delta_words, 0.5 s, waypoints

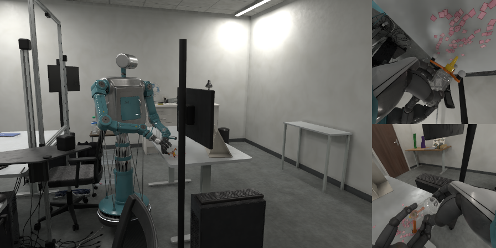R -155 518 1968, 57 70 43, 53 9 -85, 37, tips 14 22 124, 24 76 125, 6 72 125. L -130 541 1998, 40 -3 -92, 51 -82 25, 39, tips 15 -21 124, 24 -77 125, 6 -74 125. Base. Camera 626, 0 17 99, 100 -1 0

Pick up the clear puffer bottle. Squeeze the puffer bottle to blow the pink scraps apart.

R right 0 close 31t504539485i498477495m499481493 L right 0 close 35t503459485i497524495m499522493 B500500500
